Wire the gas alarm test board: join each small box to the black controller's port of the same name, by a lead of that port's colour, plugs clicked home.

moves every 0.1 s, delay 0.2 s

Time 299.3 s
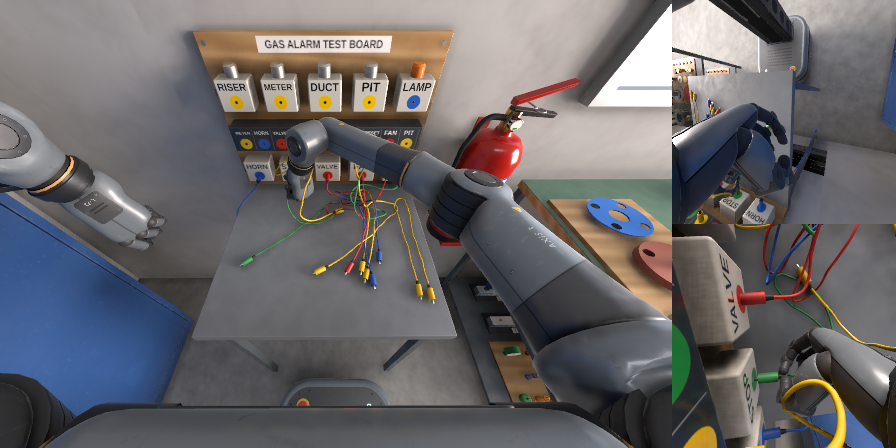C550 R466613381437553557536585461000t516537608i524552609m506544569r487541561e551562307 L408581315470572563437436543006t517470607i525437609m506456575r487460567e380522218 E500550

R502498510t503510495i499490494m500500498r500501498
R502498509
R501498509t503511494i499489493m500500498
R500498510
R500499510t504512494i499487493r500500499
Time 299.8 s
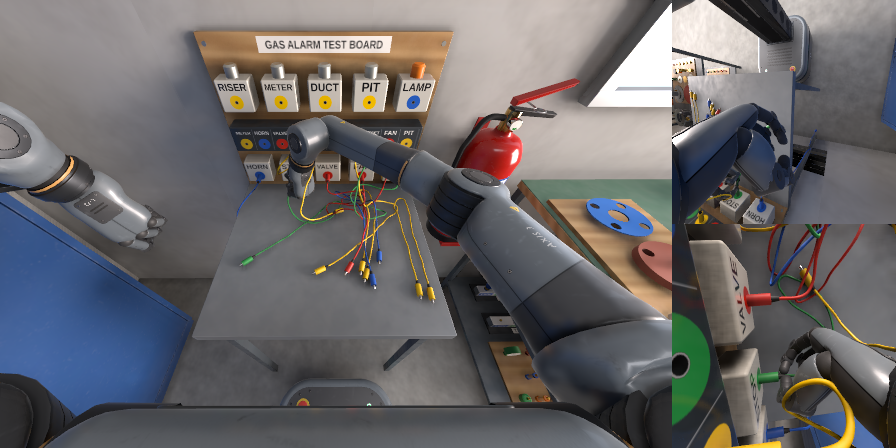C550 R466613382437553557536585460000t515538608i524553609m506544567r487542559e549562308 L408581315470571563437435543006t517470607i525437609m506456575r487460567e380522219 E500550

R500500509
R501500506t504513493i499485492m500501499
R502500502
R502500501t504514492i499485491m500500498r500501499
R502499500i499484490
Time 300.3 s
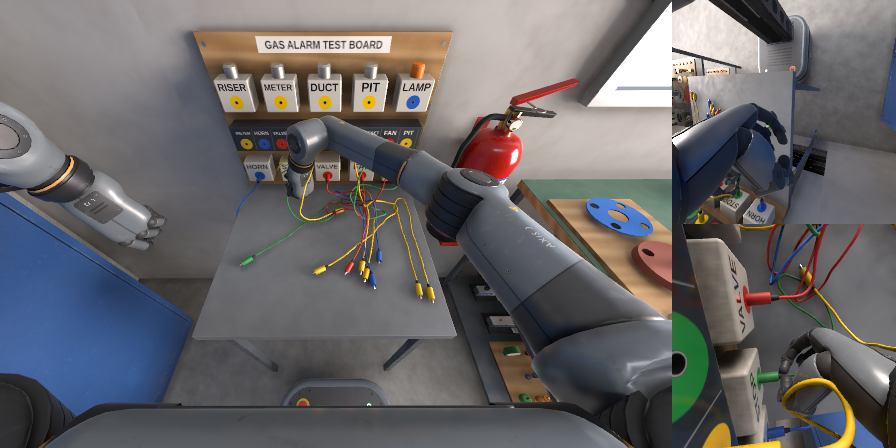C550 R466613382437553557535585461000t515538608i524552609m506545565r487542558e550562307 L408581315470572563437436543006t517470607i525437609m506456575r487460567e380522218 E500550

hold
Rt505516491i499484489m500500499r500500499
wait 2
Rt504514491i499487490m500500501
R501499501t503506496i500496495m500499505r500499504
Rt503496499i501507499m500501507r500500506
Rt502492500i501511500m500501508r500498509
